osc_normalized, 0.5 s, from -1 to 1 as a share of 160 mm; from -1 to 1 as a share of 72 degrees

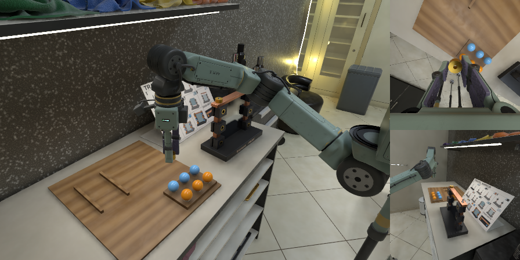R 670 293 234, 1 1 -100, 54 -84 0, 27. Base. Camera 295 705 625, 50 -71 -50, -81 -59 1

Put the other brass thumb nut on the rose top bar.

[0.136, -0.722, 0.194, 0.001, 0.000, 0.320, 0.73, 0.000, 0.000, 0.000]
